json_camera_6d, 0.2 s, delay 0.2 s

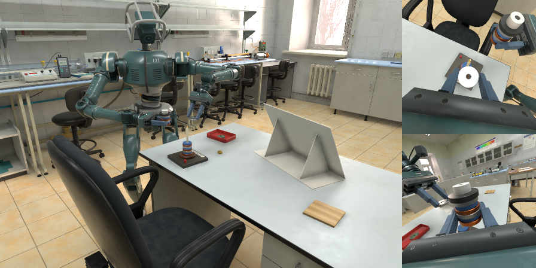R -162 -57 1323, 96 10 -28, -30 34 -89, 45. L -38 -89 1382, -36 92 -18, -81 -21 55, 45. Base. Camera 618, 0 -94 -35
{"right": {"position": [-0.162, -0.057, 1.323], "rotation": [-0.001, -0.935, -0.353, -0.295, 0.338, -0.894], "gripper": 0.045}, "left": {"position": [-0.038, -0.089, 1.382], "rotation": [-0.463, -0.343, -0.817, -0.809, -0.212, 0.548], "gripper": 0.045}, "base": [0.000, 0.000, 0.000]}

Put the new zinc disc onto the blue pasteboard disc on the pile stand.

{"right": {"position": [-0.162, -0.059, 1.323], "rotation": [-0.002, -0.936, -0.352, -0.295, 0.337, -0.894], "gripper": 0.036}, "left": {"position": [-0.049, -0.084, 1.369], "rotation": [-0.463, -0.344, -0.817, -0.809, -0.212, 0.548], "gripper": 0.035}, "base": [0.000, 0.000, 0.000]}
